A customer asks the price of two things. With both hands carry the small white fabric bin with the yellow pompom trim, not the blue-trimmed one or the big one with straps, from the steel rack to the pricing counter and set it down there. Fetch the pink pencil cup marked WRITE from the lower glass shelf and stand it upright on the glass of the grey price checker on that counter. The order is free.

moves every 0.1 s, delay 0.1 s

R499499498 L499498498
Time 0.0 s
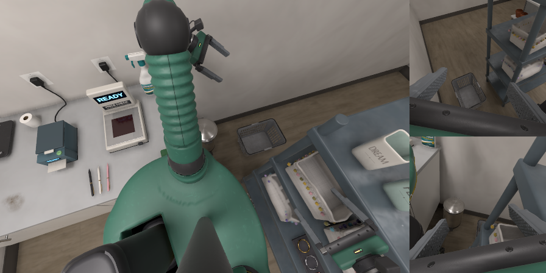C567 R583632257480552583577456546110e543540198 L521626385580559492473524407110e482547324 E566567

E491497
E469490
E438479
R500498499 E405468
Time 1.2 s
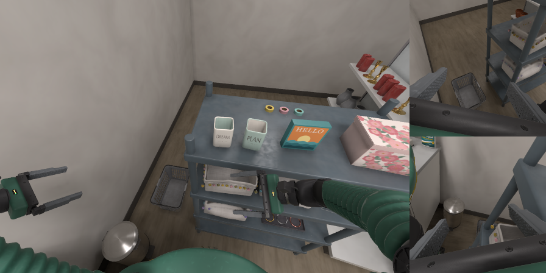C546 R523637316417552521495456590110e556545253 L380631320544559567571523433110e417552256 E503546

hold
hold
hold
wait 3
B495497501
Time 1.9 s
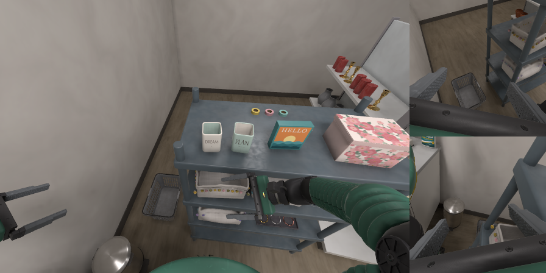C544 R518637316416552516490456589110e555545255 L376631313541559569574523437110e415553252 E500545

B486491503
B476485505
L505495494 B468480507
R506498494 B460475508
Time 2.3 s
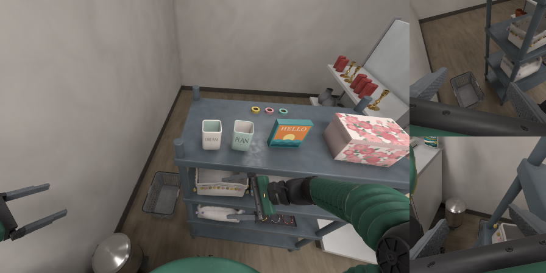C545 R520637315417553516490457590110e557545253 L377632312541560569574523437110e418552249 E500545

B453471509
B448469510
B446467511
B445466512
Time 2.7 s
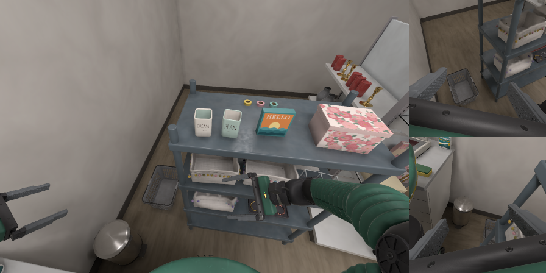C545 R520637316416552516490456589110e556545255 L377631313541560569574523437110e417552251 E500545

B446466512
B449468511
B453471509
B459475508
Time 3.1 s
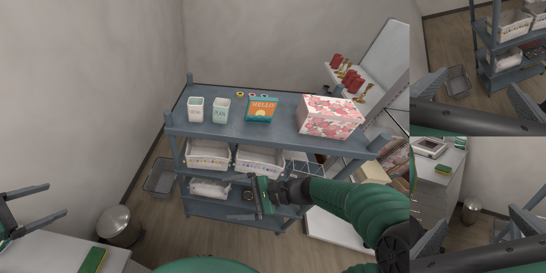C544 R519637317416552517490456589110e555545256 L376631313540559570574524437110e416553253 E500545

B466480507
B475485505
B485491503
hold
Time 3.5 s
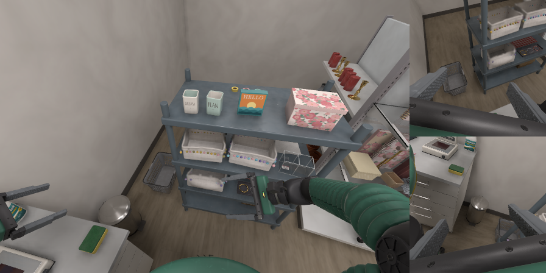C544 R518637317416552517491456589110e553545257 L375630314540559570574524437110e414553253 E500545

hold
hold
hold
hold
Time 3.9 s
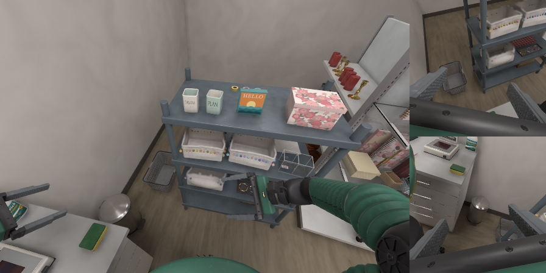C545 R518637316416552516490456590110e555545255 L376631313540560569574523437110e415553251 E500545

hold
hold
hold
hold
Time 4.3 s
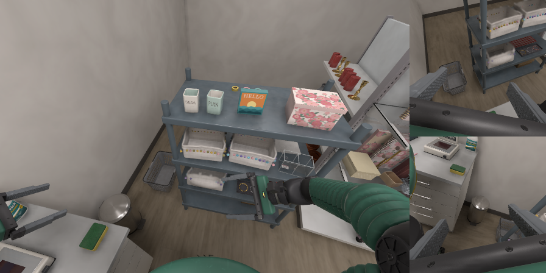C544 R518637317416552516490456589110e555545256 L376631313541559569574523437110e415553252 E500545

hold
hold
hold
hold
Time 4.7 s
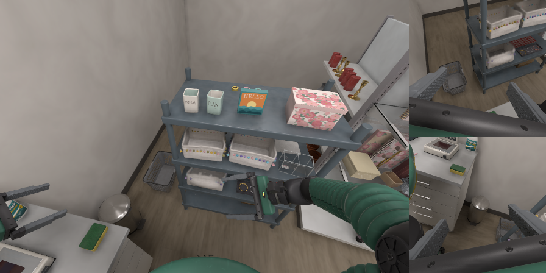C544 R518637316416552516490456589110e555545256 L376631313541559569574523437110e415553252 E500545

hold
Re505500498
hold
R503499501499502500500 L503498503
R503500504498503499500 L505499508499499500500
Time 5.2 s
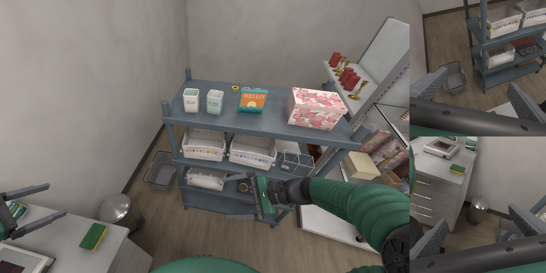C545 R519637316416552517491456589110e556545255 L376631313541559569574523437110e415553252 E500545

R505502510497506499500 L509500516498498499500
R506504516495509498500 L512501524498496499500
R508505521493513497500 L515501532498495499500
R509505524492515497500 L517502536497495499500
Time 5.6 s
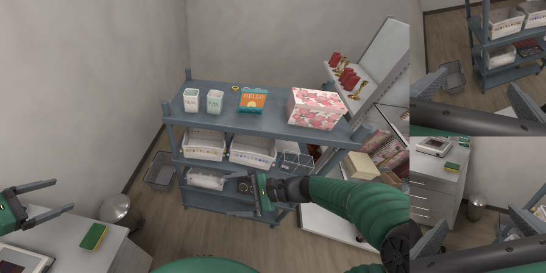C544 R520638321419555521497461592110e556545256 L379632320539560569576521439110e418552254 E500545

R510505525492516497500 L519502538496495499500
R511505525492516497500 L521502538497494499500
R511505525492516497500 L523501536497494499500
R512504524493517498500 L525501534497494499500
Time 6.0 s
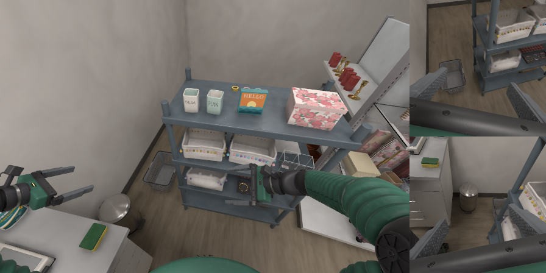C545 R523641331427561530516472595110e556545257 L386634336536563569581516443110e422551257 E500545

R512503524493518498500 L526501532497494499500
R512502523494518498500 L528501531497494499500
R513501523494517498500 L530500529497494500500
R513500522494517499500 L531501527497494499500
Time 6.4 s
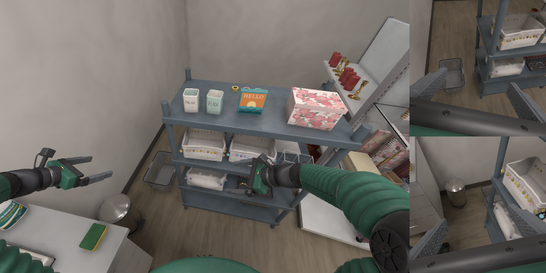C545 R528643342438567540539482590110e555546258 L397635350531566569586512450110e427550260 E500545

R514500522495518500500 L532500525497494499500
R514499521496518500500 L533500523497494499500
R514498520496518500500 L535500520497494499500
R514497520496518500500 L536499517498494499500
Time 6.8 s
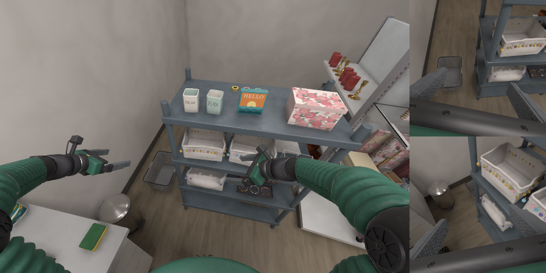C545 R533644352449571549560489579110e555546259 L410636362526569568590508457110e432549262 E500545

R515496519497518500500 L537499515498494499500
R516495518497518501500 L537500513497494499500
R516493518498518501500 L538499511497494499500
R516492517498518501500 L538499509498494499500
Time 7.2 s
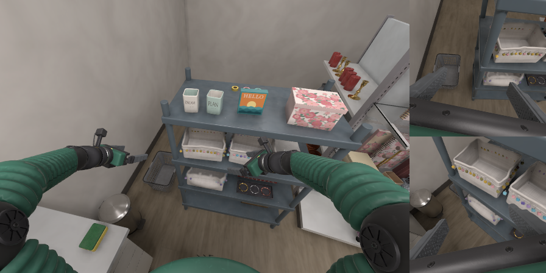C545 R539643360462574556579494561110e554546260 L425637369522571567593505465110e438547262 E500545

R516491516499519502500 L539500505498494499500
R515491514499519502500 L539500503498494499500
R511493512499518501500 L539501501498493499500
R507495511500518501500 L538503500499492499500
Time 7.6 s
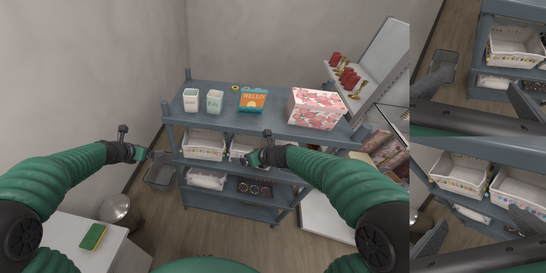C545 R545640367476574562592498538110e553546260 L441637372517573566596502473110e444546261 E500545

R499501507502518501500 L536507498500490499500
R492506502503516501500 L532510497502490499500
R489509498504511501500 L523510496504492499500
R491510496504506501500e513501504 L513509495504495499500
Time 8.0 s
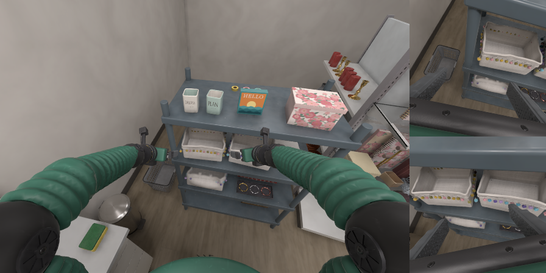C545 R545641371491573568599499514110e549546260 L456641372509573568599501486110e449546261 E500545

R494511494504504500500e524503506 L507509494503496499500
R495508494504503500500e525503506 L507509495504497500500
R492507495504503501500e520504507 L508509495504498500500
R493513493506501501500e525507513 L505514493506499500500
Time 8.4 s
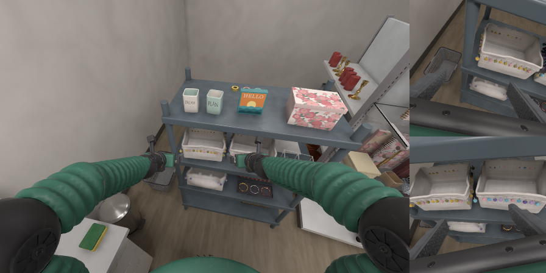C545 R543646370496569572600499506110e556547262 L460645370505569572600501493110e448546262 E500545

R496522489509498500500e538514520 L502522489508502499500e472509518
R498523488510494501500 L500524487509505498500
R500519489508492502500 L498520488508507498500
R503513491505493502500 L497514491505507499500
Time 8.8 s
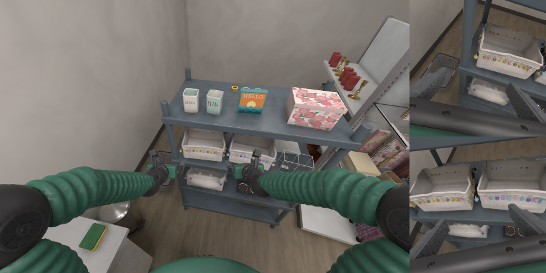C545 R541654366494561579600499508110e570552269 L461654366507561579600501491110e438549268 E500545

R504509493502494501500 L496508493502506499500
R503504495501496500500 L496503495501504500500e483506503
Le490504501
hold
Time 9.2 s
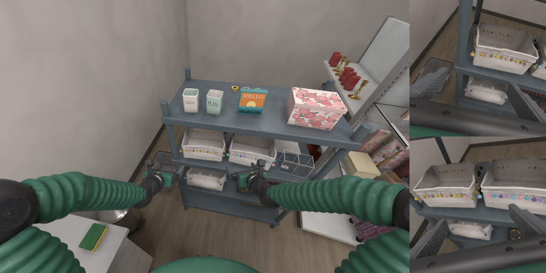C545 R542658363487557581599500516110e581557271 L460658364514558581598500483110e429553272 E500545

R500499499
hold
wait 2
R500498498 L500498498
R500497498
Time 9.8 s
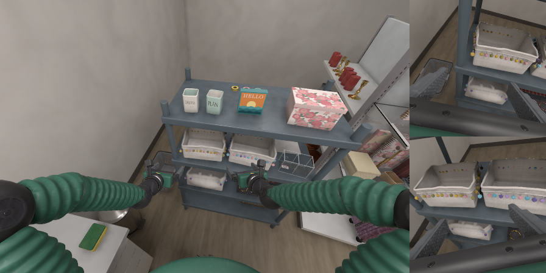C545 R542658363487557581599500516110e581557271 L460658364514558581598500482110e428553272 E500545

L500498498
hold
hold
R500499499500500500497 L500498500
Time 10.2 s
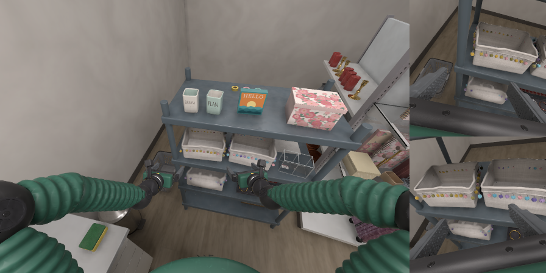C545 R542658363487557581599500516110e581557270 L460658363514558581598500482110e429553271 E500545

R499500502 L501500503501500500500
R497502506501501500492 L502502508501499500494
R495505514502503500500 L504505516502497499500
R493508520503504500488 L507508524503496499492
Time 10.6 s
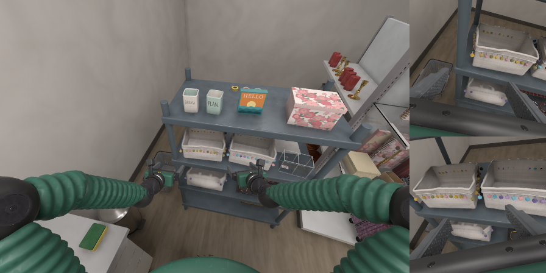C544 R542659365487556582599500515099e581558272 L460659366513557581599500483104e428554274 E500545

R491511527504506500500 L509512532504495500500
R489513531505507500488 L510513537505494500493
R488514533505507500500 L511514539505493500500
R488514533505507500488 L511514540505493500493
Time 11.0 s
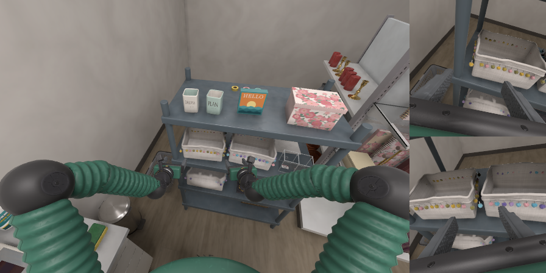C545 R538664377494552585600499507075e580566286 L464664380508552585600500491089e428563287 E500545

R488514532505507500500 L512514539506493500500e518532536
R488514532505508500489 L512513539506493500494e519533533
R488514532506508500500 L512513539505493500500
R488513531506507500492 L510513538505493500495
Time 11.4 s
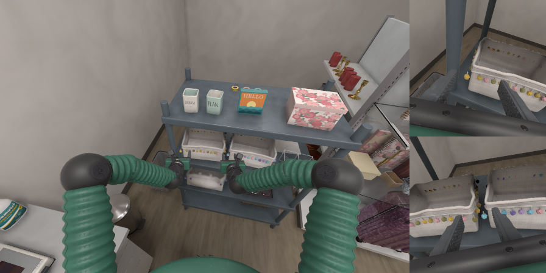C545 R533671392504546589600499496052e575580300 L469671397499545589600501501076e435576302 E500545

R489511527505506500500 L509511533505494499500
R492508522504505500497 L508508527504495499500
R494505515503504500500 L506504518503496500500
R496502509 L503501511503498500500
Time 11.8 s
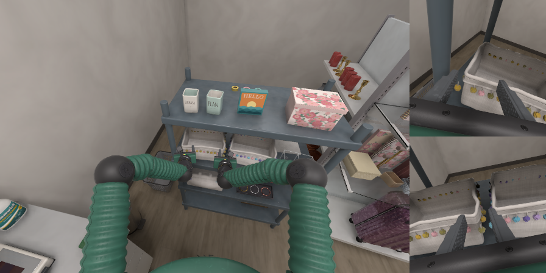C545 R529677402511540591599499488041e567592309 L473677411492541591600500509071e442589310 E500545

L502499504
R500498500
L500498499500500500500
hold
